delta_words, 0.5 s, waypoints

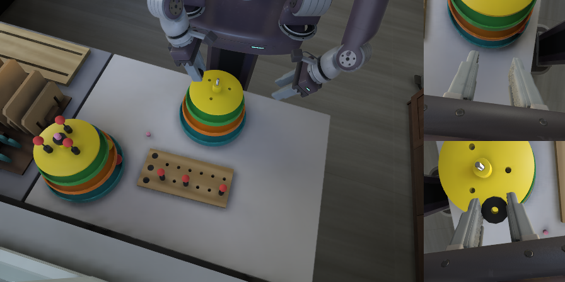R 9 632 526, 37 93 -8, -25 1 -97, 33. L 251 642 486, -51 84 16, 30 0 95, 40. Base. Camera 887, 7 90 43, 100 -8 0

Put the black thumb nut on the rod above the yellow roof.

R right 43 up 4 tipright 1 close 11 L right 0 tipaway 0 B500500500
